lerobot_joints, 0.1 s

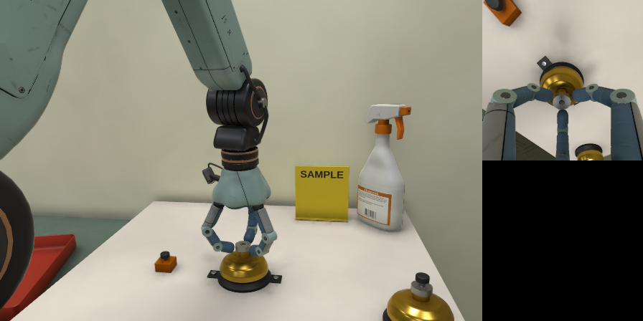R joints -2 18 120 0 32 49, 393 14 54, 1 0 -100, 68 -73 0, 33, tips 0 -25 133, 22 12 132, -21 12 132. Torso joints 221. Base. Camera -105 -309 362, 81 53 -25, 53 -85 -4
{"j1.pos": -1.8, "j2.pos": 18.0, "j3.pos": 119.7, "j4.pos": -0.2, "j5.pos": 31.7, "j6.pos": 48.9, "grip.pos": 24, "thumb_x.pos": 0.0, "thumb_y.pos": -24.8, "thumb_z.pos": 132.7, "index_x.pos": 21.6, "index_y.pos": 12.4, "index_z.pos": 132.3, "middle_x.pos": -21.1, "middle_y.pos": 12.3, "middle_z.pos": 132.5, "t1.pos": 220.9, "forward.pos": 0.0, "left.pos": 0.0, "turn_left.pos": 0.0}

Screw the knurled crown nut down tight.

{"j1.pos": -1.7, "j2.pos": 18.2, "j3.pos": 119.4, "j4.pos": 0.4, "j5.pos": 32.0, "j6.pos": 18.7, "grip.pos": 24, "thumb_x.pos": 0.0, "thumb_y.pos": -24.1, "thumb_z.pos": 131.8, "index_x.pos": 22.0, "index_y.pos": 12.9, "index_z.pos": 132.2, "middle_x.pos": -20.7, "middle_y.pos": 12.1, "middle_z.pos": 132.0, "t1.pos": 220.9, "forward.pos": 0.0, "left.pos": 0.0, "turn_left.pos": 0.0}
